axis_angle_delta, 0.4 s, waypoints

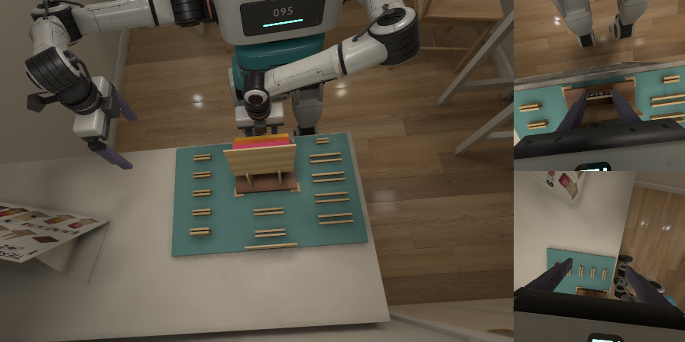R 373 -429 263, 0 0 -100, -100 6 0, 128. L 329 -92 69, 2 0 -100, 6 100 0, 59. Base. Camera 761 -97 888, -38 -3 -93, 12 99 -8

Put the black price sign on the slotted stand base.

right position: 0.0 0.0 0.0
left position: 0.0 0.1 -0.1; gripper: 7.4
base: 0.0 0.0 0.0
